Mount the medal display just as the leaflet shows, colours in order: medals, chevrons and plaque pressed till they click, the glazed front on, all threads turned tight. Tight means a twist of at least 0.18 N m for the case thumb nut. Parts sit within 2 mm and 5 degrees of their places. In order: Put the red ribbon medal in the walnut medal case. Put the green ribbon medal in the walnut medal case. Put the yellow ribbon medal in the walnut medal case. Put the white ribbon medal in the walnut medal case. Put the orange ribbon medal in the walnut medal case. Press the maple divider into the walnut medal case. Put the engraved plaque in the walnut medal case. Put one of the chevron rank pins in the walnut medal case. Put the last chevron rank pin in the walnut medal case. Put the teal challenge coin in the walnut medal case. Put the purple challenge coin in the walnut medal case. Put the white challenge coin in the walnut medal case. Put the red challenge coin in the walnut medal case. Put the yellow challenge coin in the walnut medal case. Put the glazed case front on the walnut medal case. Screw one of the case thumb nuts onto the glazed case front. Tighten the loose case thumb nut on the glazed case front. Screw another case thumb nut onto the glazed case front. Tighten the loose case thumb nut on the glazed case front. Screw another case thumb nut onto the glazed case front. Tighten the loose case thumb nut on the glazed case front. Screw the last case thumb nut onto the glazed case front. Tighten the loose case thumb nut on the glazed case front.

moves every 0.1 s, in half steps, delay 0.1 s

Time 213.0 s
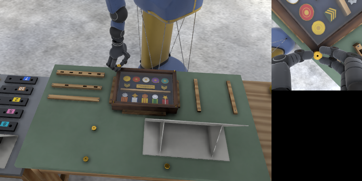C551 R476757500500600500426500432013t500481658i515516660m485517659e454581561

hold
R502506504500502500500
R501512502500504500500
R501508502500506500500
R501500502498514501500
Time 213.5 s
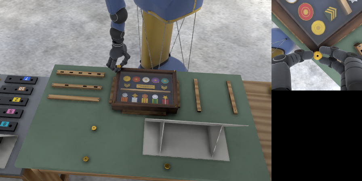C551 R476759500500600500425500433013t500481658i515516660m485517659e453582560

R503496501498546501500e490510498
R502496499500578500500
R502496499500592500500
R502496499498594501500
R500496500500594500500
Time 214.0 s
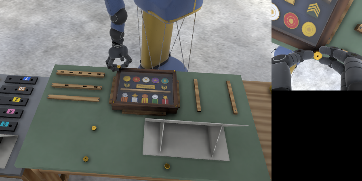C551 R476759500500600500402500479013t500481658i515515659m485517659e449584561

R500496500500596500500
R499496498501596502500e482518500
R500496500501594502500
R500496500498594501500
R498496501498594501500
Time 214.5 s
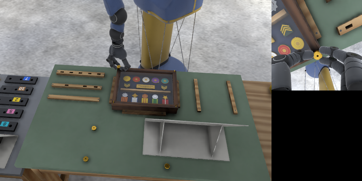C551 R476759500500600500423500564013t500481658i515515659m485517660e444589563

R498494501500594500500
R498496501500594500500
R499496503501594502500
R499494503501594502500e486516498
R499496503500594500500
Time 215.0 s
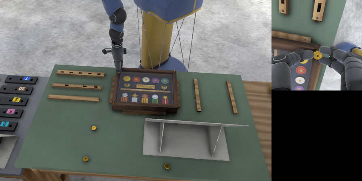C551 R475759500500600500503500600013t500481658i515516660m485517660e437594566

R500496504500594500500
R500494504500592500500t500504498m500495498
R500496504500594500500
R500496504500594500500
R503494505501594502500
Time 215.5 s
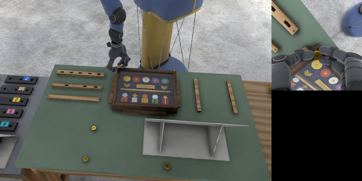C551 R475759500500600500581500559013t500481658i515516660m485517660e432598569

R503494505501594502500e490516498
R502496504500592500500
R503496505500594500500
R503494505500594500500
R504496503500594500500m500496498
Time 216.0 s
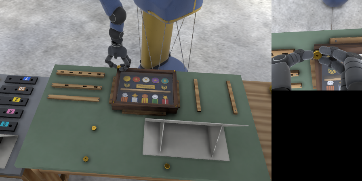C551 R475759501500600500596500473013t500480659i515515659m485516660e429602571

R504496503500594500500t500504498i500497498
R504494503500594500500
R504494503501594502500
R505496502501592502500
R505496502500592500500
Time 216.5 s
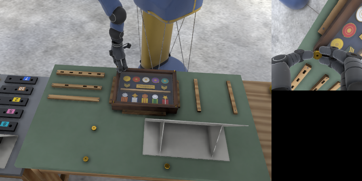C551 R476759501500600500538500408013t500480659i515515659m485516660e425607572

R504494500498594501500e491514500
R504494500498592501500
R504494500500562500500
hold
R503496501500504500500
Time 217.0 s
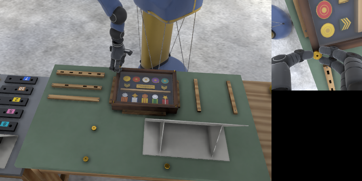C551 R476759501500600500460500408013t500480659i515515659m485517660e422611573

hold
R503494501
Ri500498499m500497498
R503496501500496500500t500502499i500499499m500499499
R501496502500490500500t500499500i500501500m500501500
R501494502500462500500t500498500i500502500m500502500
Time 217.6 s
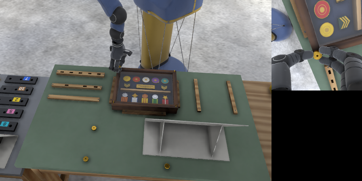C551 R476759501500600500459500409013t500480659i515515659m485517660e422611573

R501496502500428500500t500497500i500503500m500503500
R501496502500410500500t500496500i500504500m500504500
R499496503500406500500
R499498503498408501500t500498500
R499498503500408500500t500500499i500502500m500501500
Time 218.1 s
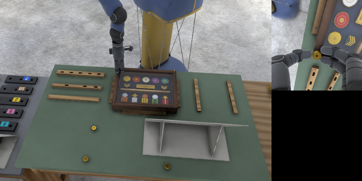C551 R476759501500600500522500403022t500475659i515520660m485521660e425608572

R499498503500408500500t500501500i500502500
R499496503500408500500
R499496503500408500500e514482493
R499496503499408498500
R499496503500408500500
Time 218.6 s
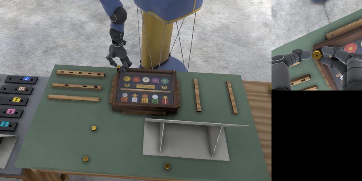C551 R476759501500600500590500456024t500476659i515522660m485522660e428603570

R501498502500408500500
R500498500500408500500
R500496500499406498500
R501496502499406498500
R501496502500408500500
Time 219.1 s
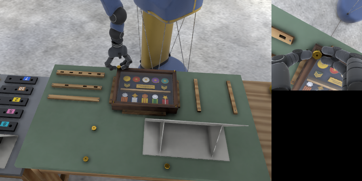C551 R475759500500600500590500543024t500476659i515522660m485522660e432599569

R501498502500408500500e519486484
R501498502500408500500
R501496502500408500500
R501496502499408498500
R501496502499408498500
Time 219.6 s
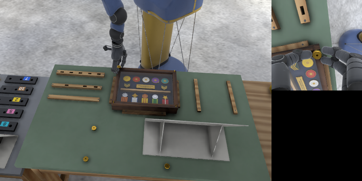C551 R476759500499600500524500597024t500476659i515522660m485522660e437594566

R502496504499408498500
R502498504500408500500
R501498502500408500500e520488483
R503496501499408498500
R502496504499408498500
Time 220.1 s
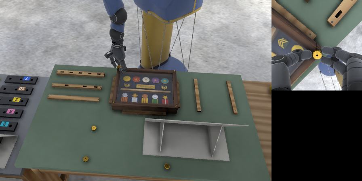C551 R476759500500600500439499579024t500476659i515522660m485522660e442590564

R500498504497408499500
R502498504499408498500
R502496504500408500500e523488484
R502496504500408500500
R502496504500408500500
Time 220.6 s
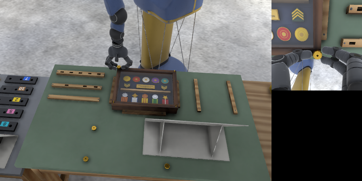C551 R476759500500600500400500503024t500476659i515522660m485522660e448586562

R502498504499408498500
R500498504499410498500
R500496504500440500500
R499496503500478500500
hold
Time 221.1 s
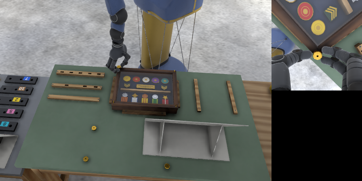C551 R476759500500600500428500431024t500476659i515522660m485522660e453582560

hold
Rt500503500i500498501m500497500
R500496504500504500500t500506500i500495501m500495500
R500496504500506500500i500495500m500495500
R499496503498514501500t500500499i500500499m500500499
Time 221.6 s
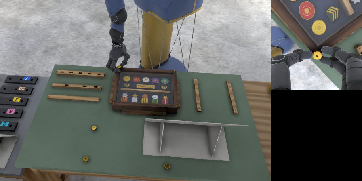C551 R476759500500600500428500431019t500478659i515520661m485520660e453582560

R500498500498546501500t500501498i500500499m500499499e490510498
R500498500500578500500t500504497i500498498m500497498
R500496500500594500500t500505497i500496498m500496498
R500496500500596500500
R498496501500596500500t500505498i500497499m500496499
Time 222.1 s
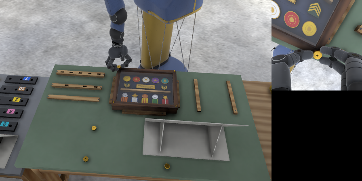C551 R476759500500600500403500476015t500480658i515517659m485517659e449584561

R498496501500596500500
R498496501501598502500t500506498e480518501
R498496501501598502500i500497499
R498496501499596503500t500506497
R497496504498596501500
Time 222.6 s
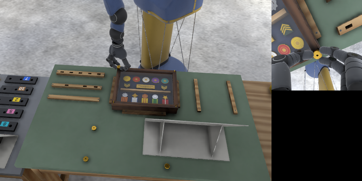C551 R476759500500600500423500564013t500480658i515516659m485516659e443589564

R497496504500596500500
R497496504500594500500
R498496505500592500500i500497499e483518502
R498496505500592500500
R498496505500592500500
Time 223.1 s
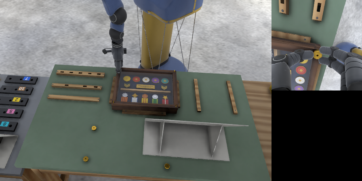C551 R475759500500600500503500600013t500481658i515516659m485516659e438593567

R498496505500592500500
R499496507500592500500
R501496506501592502500
R501496506501592502500
R501496506500592500500
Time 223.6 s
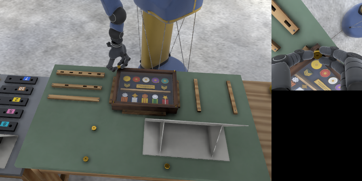C551 R475759500500600500580500560013t500481658i515516659m485516659e433598569

R501496506500592500500e486516503
R501496506500592500500
R503496505500592500500
R503496505500592500500
R503496505500592500500
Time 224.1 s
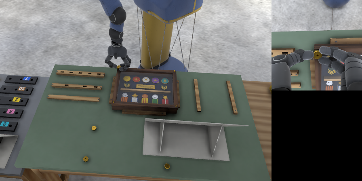C551 R475759501500600500597500476013t500481658i515516659m485516659e429602571

R505496504501592502500
R504496503501592502500
R504496503498592501500
R504496503498592501500
R504496503500592500500
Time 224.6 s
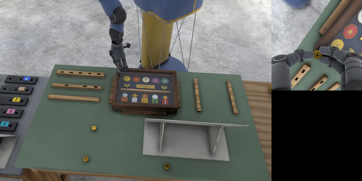C551 R475759501500600500542500409013t500481658i515516659m485516659e425607572

R503496501500592500500
R503496501500592500500e494516496
R503496501500572500500
R502496499500534500500
hold
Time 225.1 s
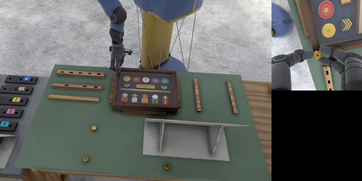C551 R476759501500600500462500407013t500481658i515516659m485516659e422611573

hold
R500494500500496500500t500505498i500497499m500497499
R500494500500488500500t500502500i500499500m500499500
R500496500500456500500t500499500i500501500m500501500
R501496502500422500500t500498500i500502500m500503500
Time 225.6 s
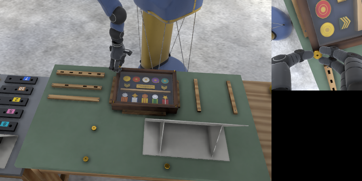C551 R476759501500600500462500407013t500480659i515516659m485516660e422611573

R501496502500408500500t500497499i500504500m500504500
R499498503500406500500t500497499i500504500m500504500
R499498503500406500500
R499496503500408500500
R499496503500408500500i500501500m500501500
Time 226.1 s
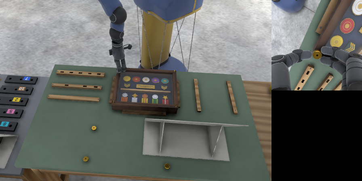C551 R476759501500600500543500410022t500476658i515520659m485521660e425607572

R499498503500408500500i500501500m500501500
R499498503500408500500i500501500
R499496503499408498500e514484493
R499496503499408498500
R501498502500408500500
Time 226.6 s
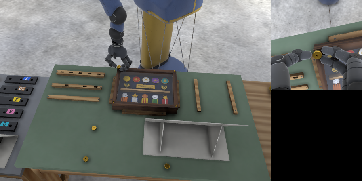C551 R475759501500600500597500476024t500476658i515522660m485522660e429602570

R501498502500408500500
R500496500500408500500
R500496500499408498500
R501496502499408498500
R501496502500406500500
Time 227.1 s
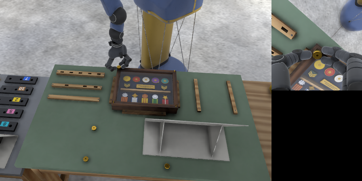C551 R475759500500600500580500560024t500476658i515522660m485522660e433598568

R501496502500408500500e521486485
R501498502499408498500
R501498502497408499500
R501496502498408501500
R502496504500408500500
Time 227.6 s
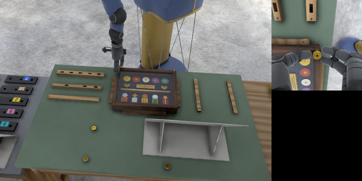C551 R475759500500600500503500600024t500476658i515522660m485522660e438593566

R504498503499408498500
R501498502499408498500
R501496502500408500500e521486485
R502496504500408500500
R502496504500408500500
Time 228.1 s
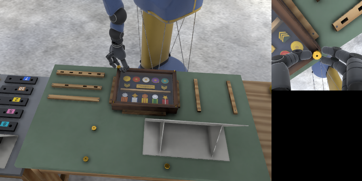C551 R476759500500600500424500565024t500476658i515522660m485522660e443589564

R502496504499408498500
R500498504499408498500
R500498504500408500500
R502496504500408500500e523488484
R502496504499408498500
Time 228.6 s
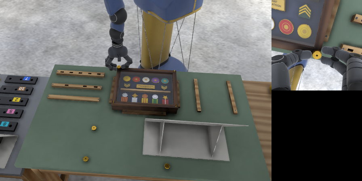C551 R476759500500600500402500481024t500476658i515522660m485522660e449585561

R500496504500414500500
R500496504500446500500
hold
hold
R501498502
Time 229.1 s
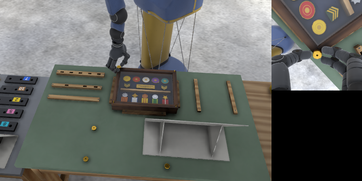C551 R476759500500600500429500429024t500476658i515522660m485522660e453582560

hold
hold
R502496504500502500500t500505500i500496500m500495500
R501496502500504500500
R499498503500506500500t500505500i500496500m500495500
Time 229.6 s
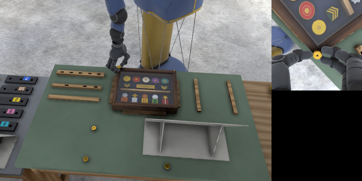C551 R476759500500600500428500430019t500478658i515520660m485520660e453582560

R499498503500512500500t500499500i500501500m500500499
R501498502498544501500t500501499i500500499m500499499
R500498500498580501500t500504498i500498499m500497499
R500496500500594500500t500505498i500496499m500496499e477518503
R500496500500596500500t500506498i500496499m500496499
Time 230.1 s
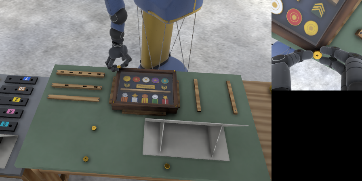C551 R476759500500600500406500467015t500480658i515518659m485517659e450584561

R500496500500598500500i500497499
R498496501500598500500i500497499m500496498
R496496502501596502500t500506497
R498496501499596503500
R498496501498596501500e481518503
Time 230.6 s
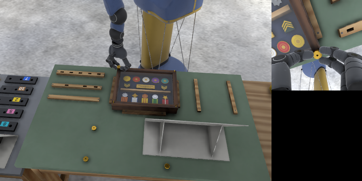C551 R476759500500600500417500556013t500480658i515516659m485516659e444588563

R497496504500596500500i500497499
R497496504500596500500
R497496504500594500500
R498496505500594500500
R498496505501592502500
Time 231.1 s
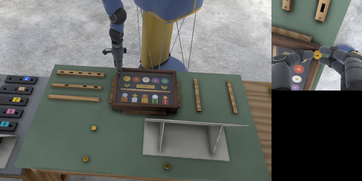C551 R475759500500600499495501600013t500481658i515516659m485516659e438592566

R498496505501592502500
R500496504500592500500
R500496504500592500500
R501496506500592500500e486516503
R501496506500592500500
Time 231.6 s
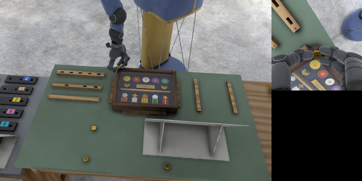C551 R475759500500600500574500567013t500481658i515516659m485516659e433597568

R501496506500592500500
R501496506500592500500
R503496505500592500500
R503496505500592500500
R502496504501592502500
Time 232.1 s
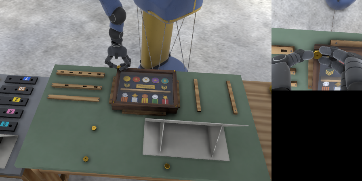C551 R475759501500600500599500484013t500481658i515516659m485516659e429602570

R504496503501592502500
R504496503498592501500
R504496503498592501500
R504496503500592500500e491514500
R503496501500592500500
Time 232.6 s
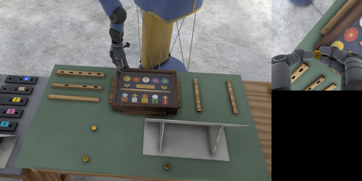C551 R475759501500600500550500413013t500481658i515516659m485516659e425606572

R503494501500592500500
R503496501500592500500
R502496499500592500500
R502494499500570500500
R502496499500534500500
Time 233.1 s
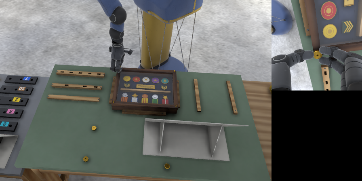C551 R476759501500600500467500406013t500481658i515516659m485516659e422610573

hold
R500494500
hold
R500496500498496501500t500503498i500499499m500498499
R500496500498494501500t500500499i500499500m500499500
R500494500500474500500t500499500i500502500m500502500
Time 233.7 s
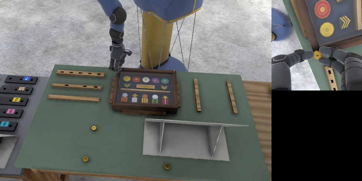C551 R476760501500600500459500409013t500481658i515516659m485516659e422611573

R500496500500438500500t500498500i500503500m500503500
R499496503500414500500t500497500i500504500m500505500
R499496503500406500500t500497500
R499496503500406500500i500502500
R499498503500408500500i500502500
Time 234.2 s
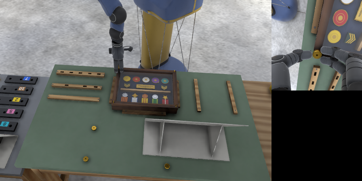C551 R476759501500600500517500401021t500476658i515520659m485521660e424608572

R499498503500408500500
R499498503500408500500m500501500
R499496503500408500500i500501500e515484490
R501496502500408500500i500501501
R501496502500408500500t500501500
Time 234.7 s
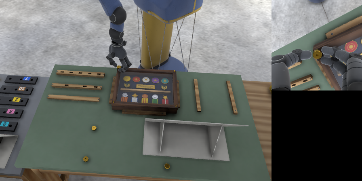C551 R475759501500600500587500452024t500475659i515521659m485522660e428604571

R501498502499408498500
R499498503499408498500
R499496503500408500500
R501496502500408500500
R500496500500408500500e517486489
